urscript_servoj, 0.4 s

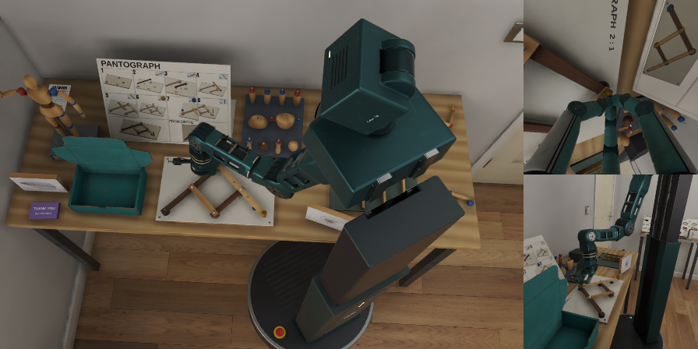R joints -30 15 77 14 -92 90, 434 159 863, 23 -38 -90, 45 -78 44, 0, tips 0 -4 151, 8 5 154, -8 5 153. Torso joints 812. Base. Camera -245 355 2328, 36 -19 -92, -48 -88 0
servoj([-0.5222, 0.2643, 1.3396, 0.2389, -1.5983, 1.5747])
rq_move(255)
set_thumb([0.000, -0.004, 0.151])
set_index([0.008, 0.005, 0.154])
set_middle([-0.008, 0.005, 0.153])
set_torso([0.812])
set_base([0.000, 0.000, 0.0000])

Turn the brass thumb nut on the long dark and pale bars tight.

servoj([-0.4771, 0.3686, 1.1607, 0.1639, -1.3369, 2.4274])
set_thumb([0.000, 0.002, 0.148])
set_index([-0.007, -0.003, 0.145])
set_middle([0.005, -0.003, 0.146])
set_base([0.000, 0.000, 0.0002])
